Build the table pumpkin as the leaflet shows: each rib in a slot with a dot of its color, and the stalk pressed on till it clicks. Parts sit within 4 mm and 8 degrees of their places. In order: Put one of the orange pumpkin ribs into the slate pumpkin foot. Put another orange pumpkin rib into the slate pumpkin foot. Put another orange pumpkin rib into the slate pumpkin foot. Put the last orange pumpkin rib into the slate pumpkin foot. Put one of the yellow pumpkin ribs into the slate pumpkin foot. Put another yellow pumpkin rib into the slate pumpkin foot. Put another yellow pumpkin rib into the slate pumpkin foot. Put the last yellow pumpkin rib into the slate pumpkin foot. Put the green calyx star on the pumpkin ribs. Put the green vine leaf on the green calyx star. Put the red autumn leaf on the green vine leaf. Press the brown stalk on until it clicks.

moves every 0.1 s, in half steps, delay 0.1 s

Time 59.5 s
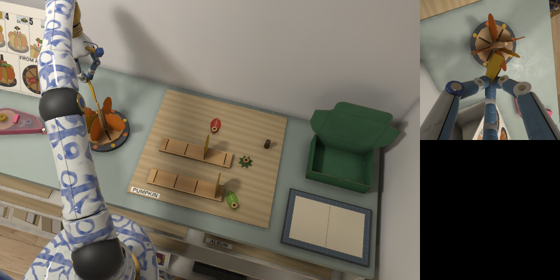C557 R430740451512597479413501451000t500492646i506504645m495504646e436680384

R502554493
R502534496
R502516499
Rm519486484
hold
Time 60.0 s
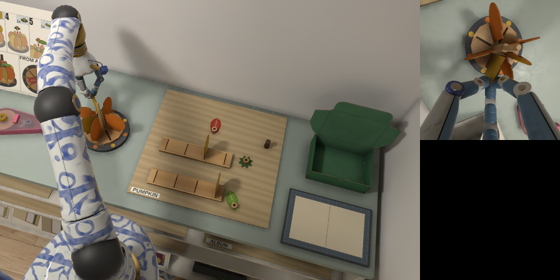C557 R430751450512597479413500451000t500492646i506504645m495504646e435679383

hold
hold
R497500500501500502500
R493500498505502503500
hold
hold
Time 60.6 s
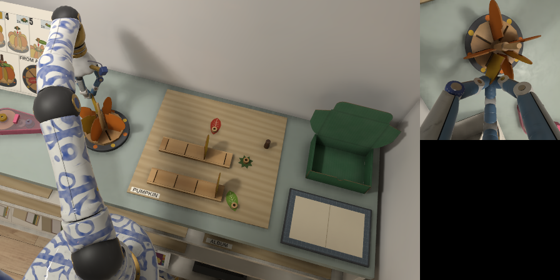C557 R430751450511598482413500451000t500492646i506504645m495504646e435677382

hold
hold
R503502500
R504506502
R504508502
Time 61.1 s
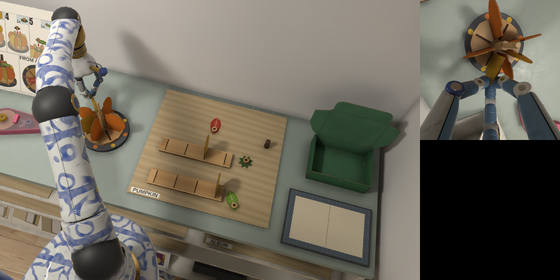C557 R430751450511598482413500451000t500492646i506504645m495504646e435678382

R504506499
R503508500
R502510499
R500510500
R500508500
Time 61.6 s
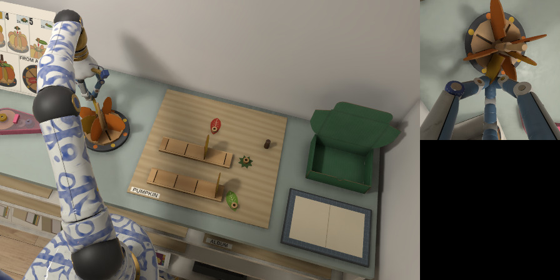C557 R431754450511598482413500451000t500492646i506504645m495504646e435678382

R500510500
R500512500
R500510500
R500510500
R500510500
